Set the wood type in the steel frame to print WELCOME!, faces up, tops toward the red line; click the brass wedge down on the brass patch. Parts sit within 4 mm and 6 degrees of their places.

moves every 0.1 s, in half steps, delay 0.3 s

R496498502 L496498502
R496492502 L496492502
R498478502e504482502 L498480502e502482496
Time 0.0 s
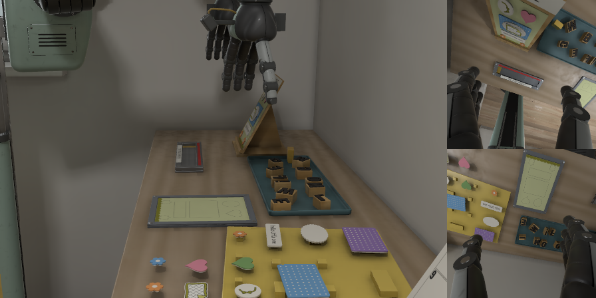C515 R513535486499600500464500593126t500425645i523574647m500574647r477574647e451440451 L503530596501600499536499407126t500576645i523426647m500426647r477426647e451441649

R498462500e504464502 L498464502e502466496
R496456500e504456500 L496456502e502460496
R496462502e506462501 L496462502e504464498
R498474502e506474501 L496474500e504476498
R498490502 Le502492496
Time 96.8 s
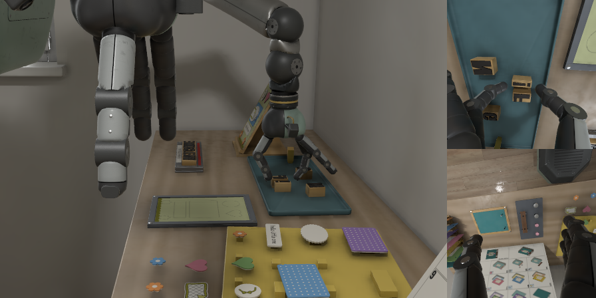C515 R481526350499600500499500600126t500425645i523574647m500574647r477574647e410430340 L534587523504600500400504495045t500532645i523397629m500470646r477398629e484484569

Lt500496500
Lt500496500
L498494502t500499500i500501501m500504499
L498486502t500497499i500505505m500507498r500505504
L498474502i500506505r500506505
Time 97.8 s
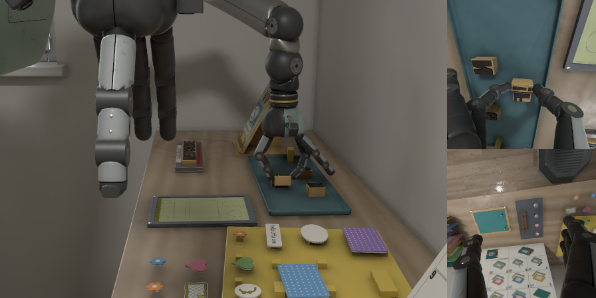C515 R481526350499600500499500600126t500425645i523574647m500574647r477574647e410430340 L534585523504600500400504495032t500527645i523402633m500477646r477403634e483483570

Lr500499499
hold
hold
L489494509t500493498i500501501m500510497r500498498
L476490518i500503502m500511497r500499499
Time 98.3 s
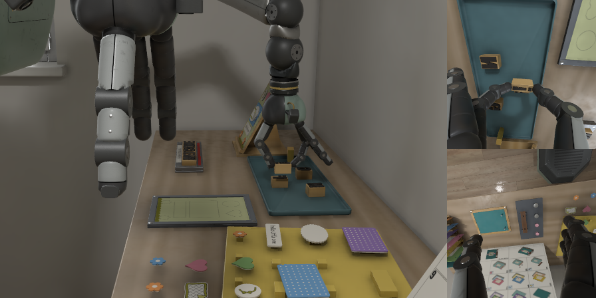C515 R481526350499600500499500600126t500425645i523574647m500574647r477574647e410430340 L534579523504600500400504495032t500527645i523407637m500477646r477409639e483480571

L461488531t500492498r500500499
L446490543i500503502r500499499
L433492558i500503502e454492566
L422496569i500504502m500511497r500497498e441492573
L417498575e433492576
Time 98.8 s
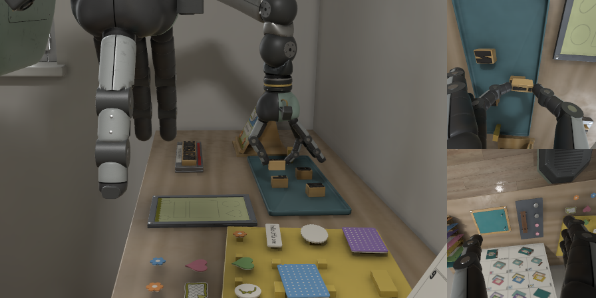C515 R481526350499600500499500600126t500425645i523574647m500574647r477574647e410430340 L530577526504600500400504495031t500526644i523409639m500477646r477413641e480480576

L417498577i500503502
L421498575i500505502
L421500575
L425500580i500502501
L428500584i500504502
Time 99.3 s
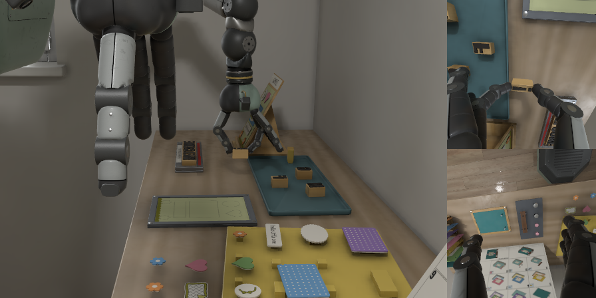C515 R481526350499600500499500600126t500425645i523574647m500574647r477574647e410430340 L512576542504600500400504495031t500526644i523414641m500477646r477415642e462478596

L430498588
L432498588
L442498589
L447500596
L457500599500498502500
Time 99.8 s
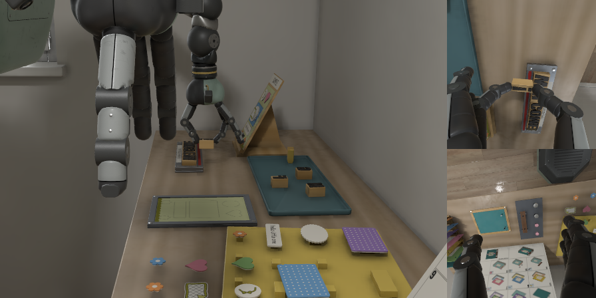C515 R481526351499600500499500600126t500425645i523574647m500574647r477574647e411430340 L490577567504600500400504495031t500526644i523420644m500477646r477414642e436479612

L465500603
L479500601
L494502594e468506499
L505512579e492506497
L511522559
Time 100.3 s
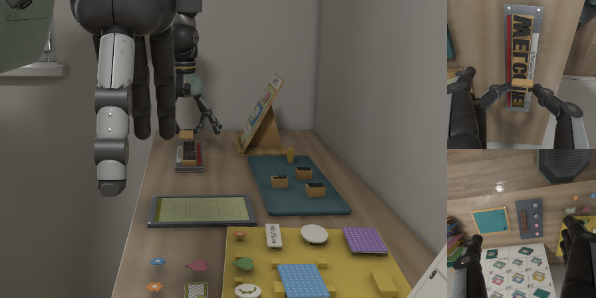C515 R480526351499600500499500600126t500425645i523574647m500574647r477574647e411430340 L477577592503600500400503494031t500526644i523421645m500477646r477414642e410481617

L511530537
L505532516
L500526504
L498516500
L498508498
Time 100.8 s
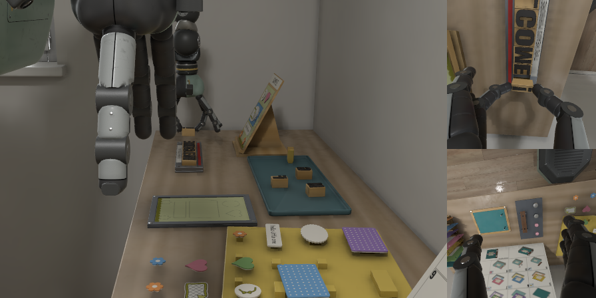C515 R481526351499600500499500600126t500425645i523574647m500574647r477574647e411430340 L478581612503600500400503494031t500526644i523421645m500477646r477414642e408482617

L498504498500500498500
hold
hold
hold
hold
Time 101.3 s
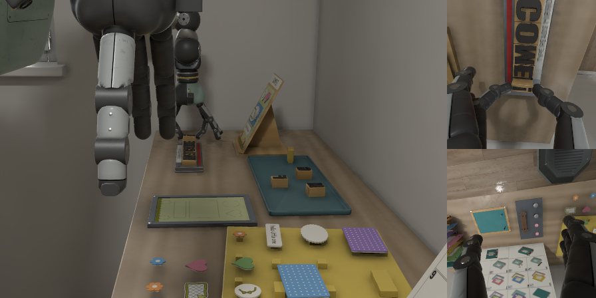C515 R480526351499600500499500600126t500425645i523574647m500574647r477574647e411430340 L478586612503600500400503494031t500526644i523421645m500477646r477414642e410482617

hold
L498498498
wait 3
L498498498500498500500
L498498498500496500500
L500500500500496500500
L498504500
L498506498
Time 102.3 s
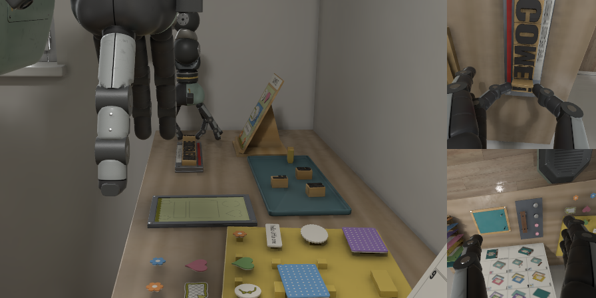C515 R481526351499600500499500600126t500425645i523574647m500574647r477574647e411430340 L478586612504600500400504494031t500526644i523421645m500477646r477414642e410482617

L498508496
L498508496
L498506496
L498504496
L498504498
